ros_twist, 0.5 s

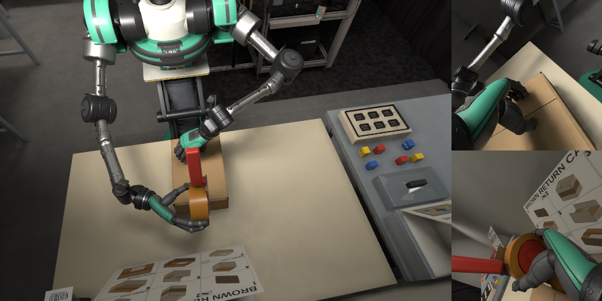R 671 25 1016, -19 98 1, 98 19 -8, 96, tips 14 -8 123, 20 112 120, 3 113 122, -13 110 121, -28 104 102. L 441 26 918, 0 0 -100, 2 100 0, 53, tips 15 -15 124, 20 -83 125, 4 -83 125, -12 -86 122, -27 -88 109. Base. Camera 924 60 1711, -50 9 -86, 17 98 0

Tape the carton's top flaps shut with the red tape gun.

right_twist: {linear: {x: -0.010, y: 0.003, z: 0.017}, angular: {x: -0.01, y: -0.04, z: -0.01}}
right_gripper: {position: 0.090}
right_thumb: {thumb_x: 0.000, thumb_y: 0.000, thumb_z: 0.000}
right_index: {index_x: 0.000, index_y: 0.000, index_z: 0.000}
right_middle: {middle_x: 0.000, middle_y: 0.000, middle_z: 0.000}
right_ring: {ring_x: 0.000, ring_y: 0.000, ring_z: 0.000}
right_little: {little_x: 0.000, little_y: 0.002, little_z: -0.002}
left_twist: {linear: {x: 0.000, y: 0.001, z: 0.000}, angular: {x: 0.00, y: 0.00, z: 0.00}}
left_gripper: {position: 0.059}
left_thumb: {thumb_x: 0.000, thumb_y: 0.000, thumb_z: 0.000}
left_index: {index_x: 0.000, index_y: 0.000, index_z: 0.000}
left_middle: {middle_x: 0.000, middle_y: 0.000, middle_z: 0.000}
left_ring: {ring_x: 0.000, ring_y: 0.000, ring_z: 0.000}
left_little: {little_x: 0.000, little_y: 0.000, little_z: 0.000}
cmd_vel: {linear: {x: 0.000, y: 0.000}, angular: {z: 0.000}}
